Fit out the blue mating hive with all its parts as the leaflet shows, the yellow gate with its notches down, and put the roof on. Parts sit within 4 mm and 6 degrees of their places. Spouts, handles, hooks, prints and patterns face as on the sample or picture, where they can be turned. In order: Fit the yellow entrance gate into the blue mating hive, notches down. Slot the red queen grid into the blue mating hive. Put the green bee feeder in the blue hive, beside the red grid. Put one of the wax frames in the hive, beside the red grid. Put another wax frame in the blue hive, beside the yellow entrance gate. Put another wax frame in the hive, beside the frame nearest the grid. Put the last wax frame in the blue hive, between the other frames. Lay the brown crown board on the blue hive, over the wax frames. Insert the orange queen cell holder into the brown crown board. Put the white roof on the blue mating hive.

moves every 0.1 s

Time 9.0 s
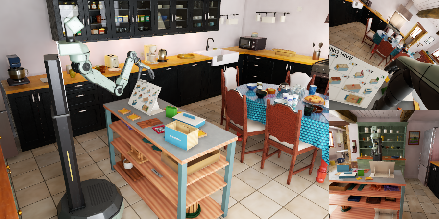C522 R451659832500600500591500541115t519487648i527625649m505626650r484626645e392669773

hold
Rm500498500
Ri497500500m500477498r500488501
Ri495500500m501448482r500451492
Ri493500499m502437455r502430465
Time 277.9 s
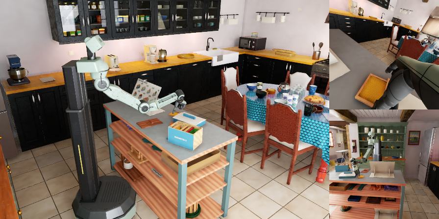C522 R527735814472594517556501583079t520489648i520621650m508553589r487549579e451698746

hold
hold
hold
R499507500501500499500
R498514499501501499500
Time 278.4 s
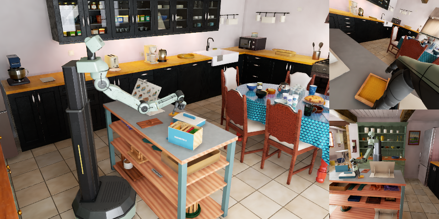C522 R527737814473595518556500583079t520489648i520621650m508553589r487549579e451699746

R498517500
R499516501
R498515501
R498511501
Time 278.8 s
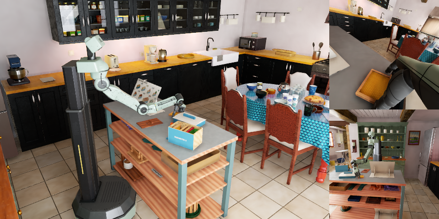C522 R526744814473595518556500583079t520489648i520621650m508553589r487549579e449701746

R499506500
hold
hold
hold
Rt500505500i500497500
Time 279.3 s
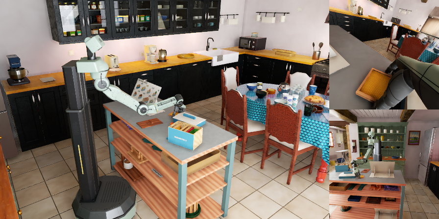C522 R526745814473595518556500583079t520489648i520621650m508553589r487549579e448702745

Rt500507500i500495500
Rt500506500i500497500
Rt500505500
Rt500502500i500507498
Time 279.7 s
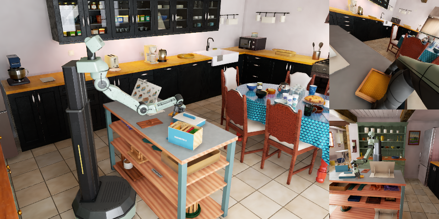C522 R526745814473595518556500583067t520496648i520613652m508553589r487549579e448702745

Rt500511501i500499500m500500499r500500499
Rt500520502i500487502m500500496r500500496
Rt501527501i501478502
Rm500500496r500500496
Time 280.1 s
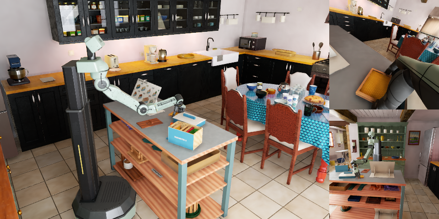C522 R526745814473595518556500583064t519499649i520611652m508553586r487549576e448702745

Rt501527501m500500496r500500497
Rt501528500m500500496r500500497
Rm500500496r500501497
hold
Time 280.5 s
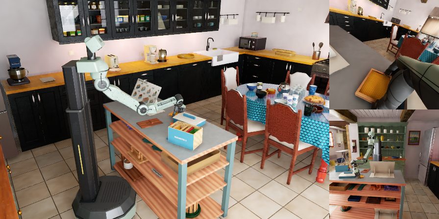C522 R526745814473595518556500583064t519498649i520610652m508553581r487549572e448702745

Rm500500496r500501497
hold
Ri500482501m500501497r500501497
hold
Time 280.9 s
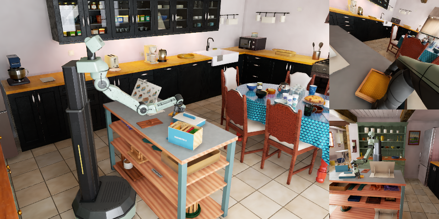C522 R526745814473595518556500583064t519498649i520610652m508553577r487550569e448702745

hold
R499494500499500500500
R499486498498500499500
R496476495495501495500
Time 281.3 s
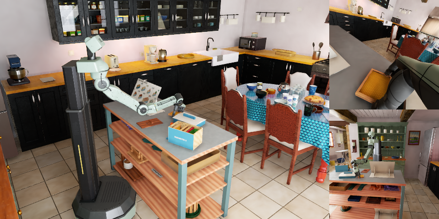C522 R526742814474595517557501583064t519498649i520610652m508554576r487551568e448702746

R493470490492501491500
R491467486489501489500
R490468481485501487500
R490469477483501484500
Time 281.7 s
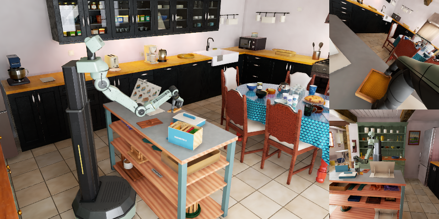C522 R523729806491600502559504581064t519498649i520610652m508554576r487551568e443707747

R492471469482500482500
R494472460481499480500
R499479451481498481500t502529500m500500499r499501499
R504487446483498482500
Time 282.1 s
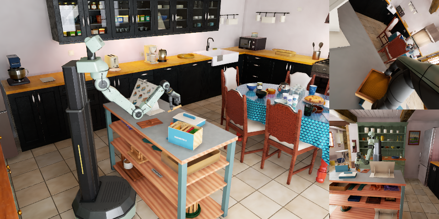C522 R522717788521595476560507580064t520498649i520610652m508554576r486551568e436713747

R508493443485498482500
R510497441486498483500
R510498441485499483500
R510500442485499482500
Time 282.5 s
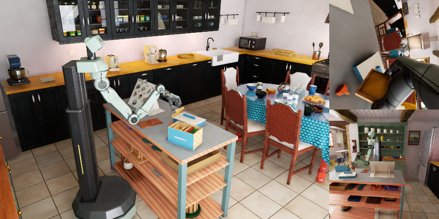C522 R527714762545579458560508580064t520498649i520610652m508554575r486552567e427722737

R513504443485499481500
R517508445486499481500
R521514451488498482500
R526519458490497483500
